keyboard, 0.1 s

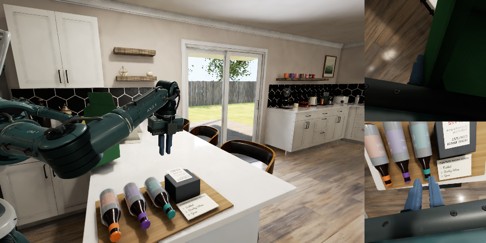R -63 217 557, -8 99 10, 85 1 52, 14. L -686 410 1061, 0 100 -1, 86 0 -50, 9. Base. Camera 466, 0 20 98, 100 1 0

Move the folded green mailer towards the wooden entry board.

L> x9 B -5 -9 -1.9
